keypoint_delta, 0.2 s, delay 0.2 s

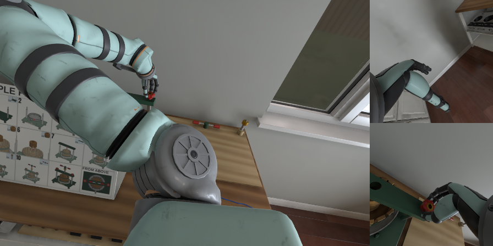R -91 332 581, -1 100 1, 35 0 94, 28, tips 12 19 104, 19 59 105, 3 60 106. L -350 272 -453, 0 100 0, 100 0 -9, 81, tips 13 10 103, 18 -89 104, 3 -89 105. Base. Head -85 38. Camera 1344, 10 62 78, 99 -17 0

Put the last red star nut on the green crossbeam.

R499502500492500532518500469t502520494i499488497m501491497 L500500500 B500500500 E500500
